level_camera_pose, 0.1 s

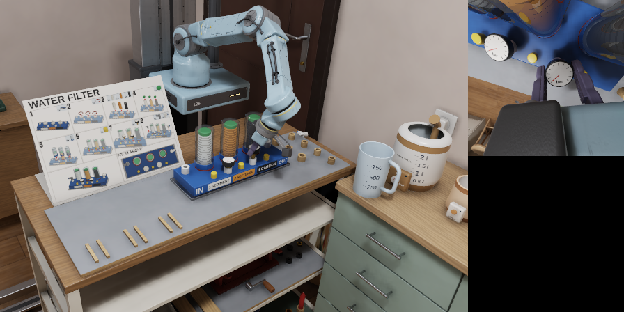R 89 680 1182, -38 91 18, 41 -1 91, 36. Base. Camera 1584, 3 51 86, 100 -5 0
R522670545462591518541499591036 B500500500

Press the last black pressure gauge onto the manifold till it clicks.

R522671545462591518541499591026
